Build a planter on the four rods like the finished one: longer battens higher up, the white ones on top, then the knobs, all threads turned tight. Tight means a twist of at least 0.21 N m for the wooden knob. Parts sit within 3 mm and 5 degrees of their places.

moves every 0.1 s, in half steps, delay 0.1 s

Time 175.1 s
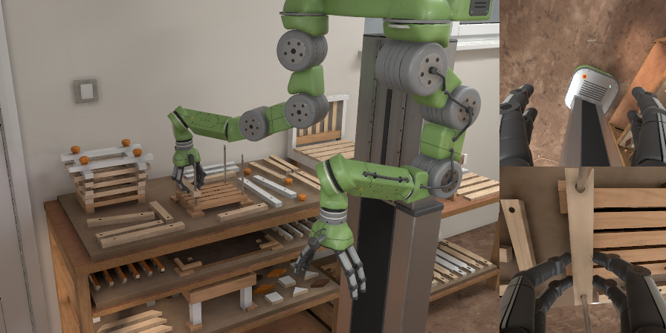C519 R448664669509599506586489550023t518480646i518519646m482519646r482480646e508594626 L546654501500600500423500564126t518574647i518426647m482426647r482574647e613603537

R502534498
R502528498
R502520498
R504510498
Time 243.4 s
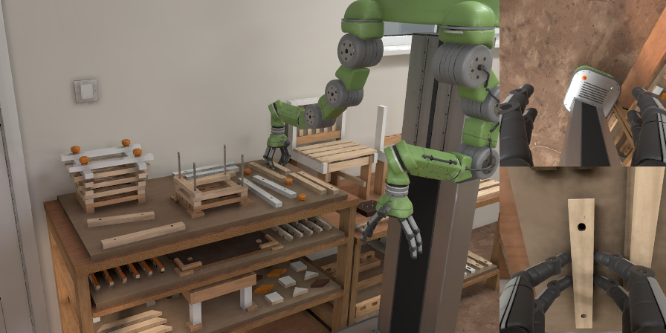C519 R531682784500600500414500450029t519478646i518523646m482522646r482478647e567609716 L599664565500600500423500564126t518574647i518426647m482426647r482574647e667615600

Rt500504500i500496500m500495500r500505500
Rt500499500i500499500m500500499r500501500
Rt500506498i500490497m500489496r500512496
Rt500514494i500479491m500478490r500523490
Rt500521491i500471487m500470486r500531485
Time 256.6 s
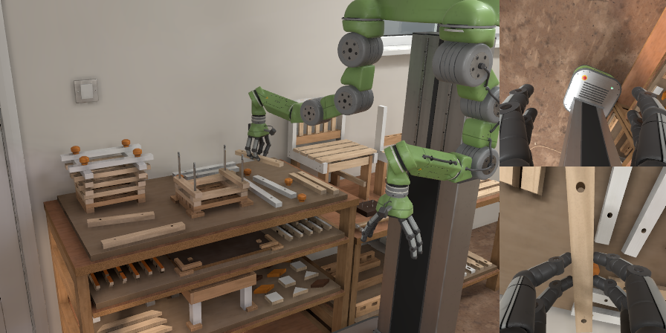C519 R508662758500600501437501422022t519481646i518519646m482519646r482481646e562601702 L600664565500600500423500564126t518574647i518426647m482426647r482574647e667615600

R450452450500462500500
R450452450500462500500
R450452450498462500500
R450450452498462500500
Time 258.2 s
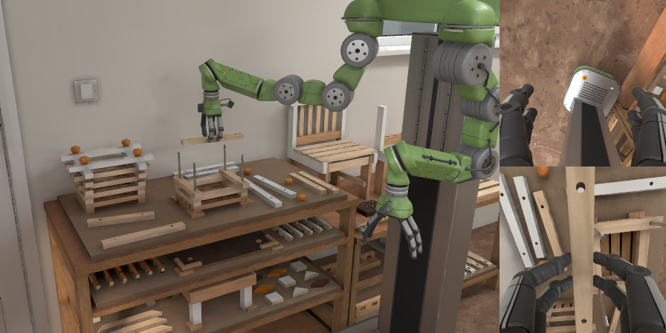C519 R463631716500600500544500410022t519481646i518519646m482519646r482481646e535579691 L599664565500600500423500564126t518574647i518426647m482426647r482574647e667615600

R494498490
hold
R504496502500500500500
hold
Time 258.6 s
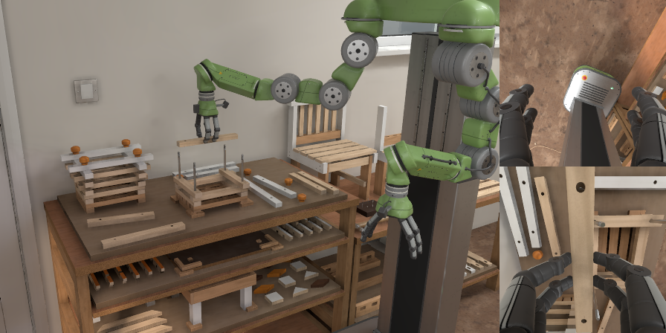C519 R460631714500600500551500414022t519481646i518519646m482519646r482481646e533578690 L599664565500600500423500564126t518574647i518426647m482426647r482574647e667615600

hold
R495500478
R486500459
R484500453
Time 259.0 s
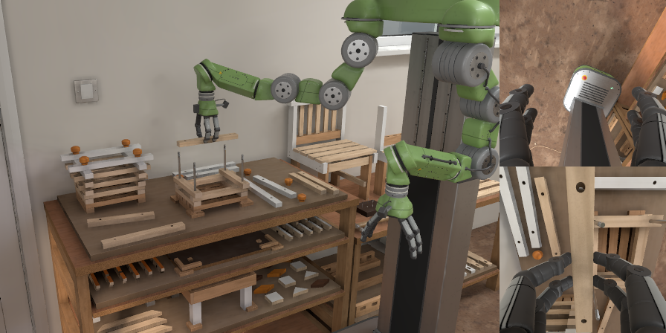C519 R460631714500600500551500414022t519481646i518519646m482519646r482481646e533578690 L599664565500600500423500564126t518574647i518426647m482426647r482574647e667615600

R484498457502500500500
R489500468
R495500482
R502504492
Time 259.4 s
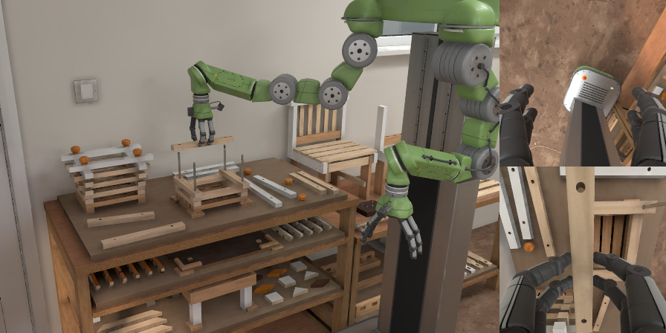C519 R456631703501600501551501414022t519481646i518519646m482519646r482481646e530578686 L599664565500600500423500564126t518574647i518426647m482426647r482574647e667615600

R504508498
R504512500
R502512500
R502512498
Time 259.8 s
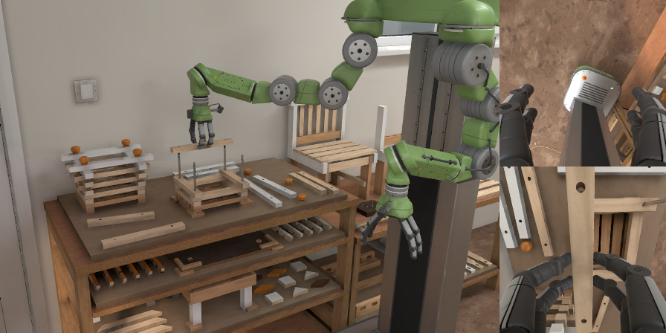C519 R456634703500600501551500414022t519481646i518519646m482519646r482481646e530579685 L599664565500600500423500564126t518574647i518426647m482426647r482574647e667615600

R504512498
R504506500
hold
hold
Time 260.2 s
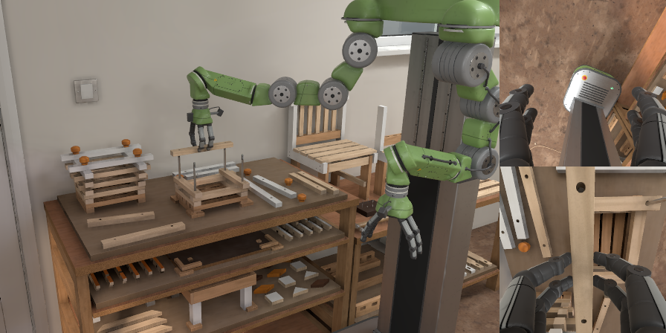C519 R455636702500600501551501414022t519481646i518519646m482519646r482481646e530581685 L599664565500600500423500564126t518574647i518426647m482426647r482574647e667615600

hold
hold
R504512500
R504528500
R504536500
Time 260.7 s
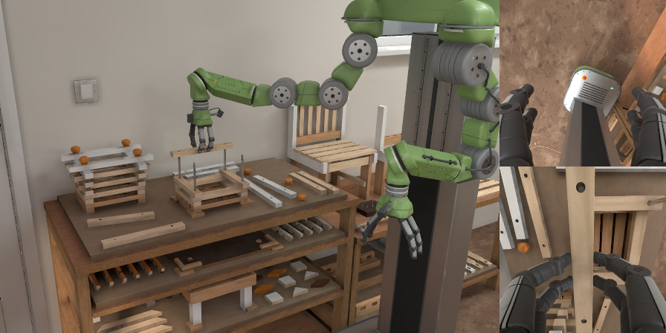C519 R455637702500600501551501414022t519481646i518519646m482519646r482481646e530581685 L599664565500600500423500564126t518574647i518426647m482426647r482574647e667615600

R504540500
R504540500
R504538500
R504538500
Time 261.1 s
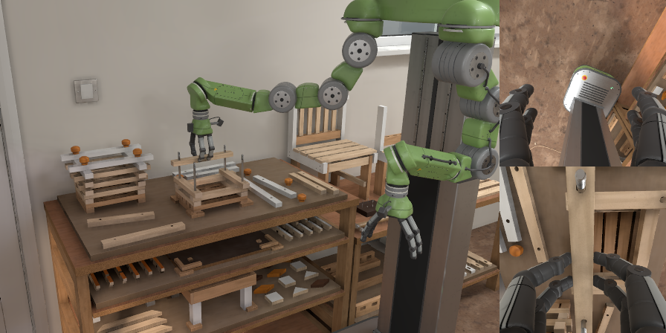C519 R455647702500600501551500414022t519481646i518519646m482519646r482481646e531585685 L599664565500600500423500564126t518574647i518426647m482426647r482574647e667615600

R504540500
R504538500
R504536500
R504528500
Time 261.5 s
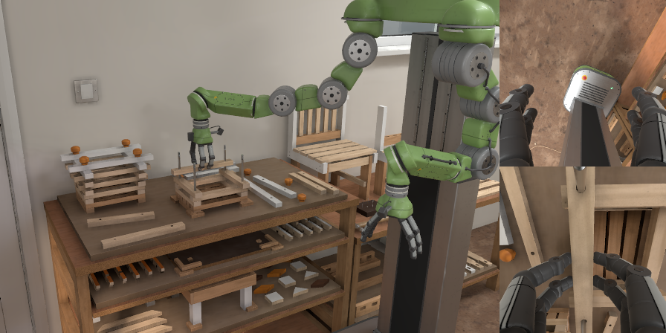C519 R455655702500600501551500414022t519481646i518519646m482519646r482481646e531588685 L599664565500600500423500564126t518574647i518426647m482426647r482574647e667615600

R504520500
hold
hold
R504498500
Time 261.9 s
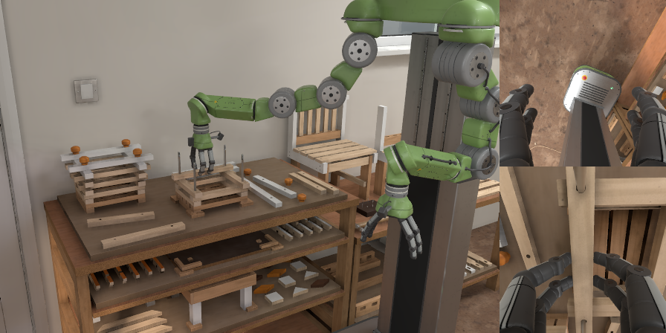C519 R455659702500600501551501414022t519481646i518519646m482519646r482481646e530590685 L599664565500600500423500564126t518574647i518426647m482426647r482574647e667615600

hold
Rt500514494i500480492m500479491r500521492
Rt500505498i500493498m500492498r500508498
Rt500499500i500501500m500501500r500499500
Rt500499500i500501500m500501500r500499500
Rt500498500i500501500m500502500r500499500
Rt500498500i500502500m500502500r500498500
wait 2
R502494498i500501500m500502500r500499500
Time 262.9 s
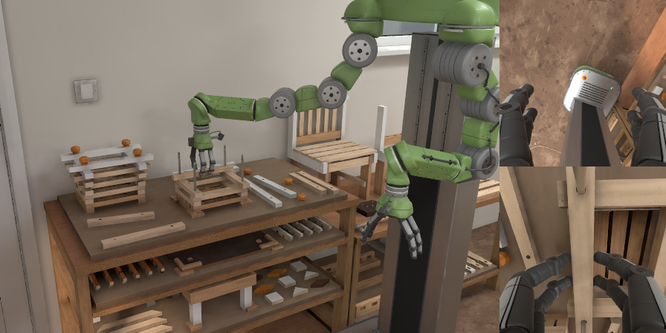C519 R456660703500600501551501414029t519477646i518522646m482522647r482477646e531590685 L599664565500600500423500564126t518574647i518426647m482426647r482574647e667615600

R502474498t500499500i500501500r500499500
R504452500500502500500i500501500r500499500
R516432507500508500500i500501500r500499500
R533418515500514500500t500499500
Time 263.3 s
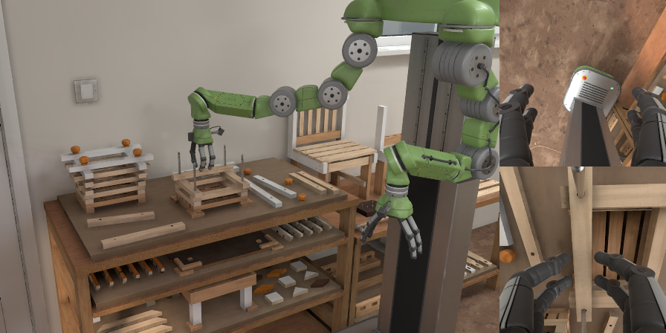C519 R456655702500600501550501414031t519477646i518523646m482524647r482477646e531589685 L599664565500600500423500564126t518574647i518426647m482426647r482574647e667615600

R549414520500520500500
R559418524498524500500
R563432527498528500500
R565450529498528500500
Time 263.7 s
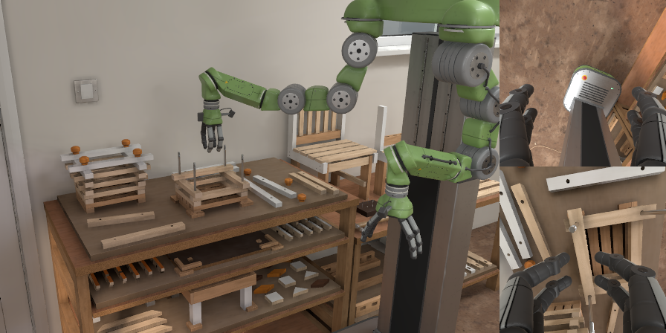C519 R464637707499600501538501407032t519476646i518524646m482524647r482476647e539587686 L599664565500600500423500564126t518574647i518426647m482426647r482574647e667615600

R571476531498532500500
R579498535498534498500
R584516537498536498500
R584526537498538500500
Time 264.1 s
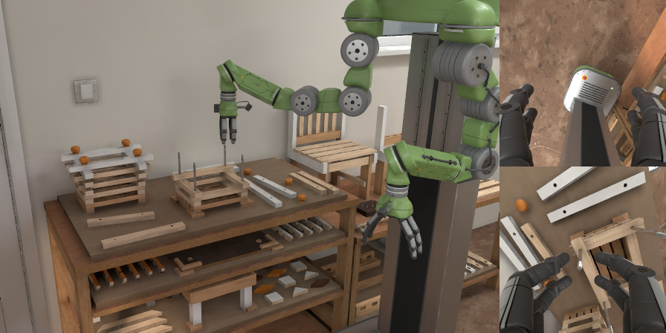C519 R481632715498600499512500401032t519476646i518524646m482524647r482476647e550589687 L599664565500600500423500564126t518574647i518426647m482426647r482574647e667615600

R584532537500538500500
R584536537500536498500
R584538537498536498500
R583538535498536500500
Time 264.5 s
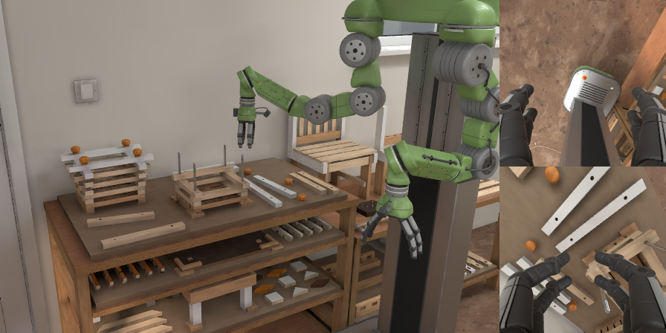C519 R499639723497600499484499401032t519476646i518524646m482524647r482476647e564596687 L599664565500600500423500564126t518574647i518426647m482426647r482574647e667615600

R581538535498536500500
R582536537498536500500
R582536537498536500500
R580536537498536500500
